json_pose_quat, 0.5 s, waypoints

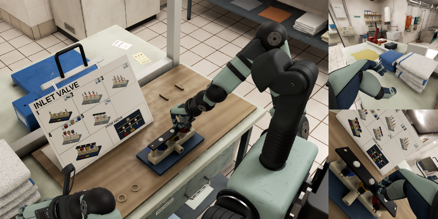R 430 -125 124, 2 1 -100, 99 -11 2, 0, tips 12 35 104, 20 40 105, 6 41 104, -9 34 51. L 477 441 269, 63 -31 -71, -45 -89 0, 44, tips 13 -11 104, 19 -67 105, 5 -68 105, -8 -33 56. Camera -71 648 1060, 43 -59 -68, -81 -59 0
{"right": {"position": [0.430, -0.125, 0.124], "rotation": [0.003, 0.745, 0.667, 0.009], "gripper": 0.000, "thumb": [0.012, 0.035, 0.104], "index": [0.020, 0.040, 0.105], "middle": [0.006, 0.041, 0.104], "ring": [-0.009, 0.034, 0.051]}, "left": {"position": [0.477, 0.441, 0.269], "rotation": [0.087, 0.900, -0.214, 0.370], "gripper": 0.044, "thumb": [0.013, -0.011, 0.104], "index": [0.019, -0.067, 0.105], "middle": [0.005, -0.068, 0.105], "ring": [-0.008, -0.033, 0.056]}}

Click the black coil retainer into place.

{"right": {"position": [0.434, -0.133, 0.143], "rotation": [-0.003, 0.750, 0.662, 0.010], "thumb": [0.014, 0.041, 0.102], "index": [0.019, 0.041, 0.105], "middle": [0.005, 0.041, 0.104], "ring": [-0.009, 0.035, 0.048]}, "left": {"position": [0.483, 0.440, 0.267], "rotation": [0.087, 0.901, -0.214, 0.368], "thumb": [0.013, -0.010, 0.104]}}
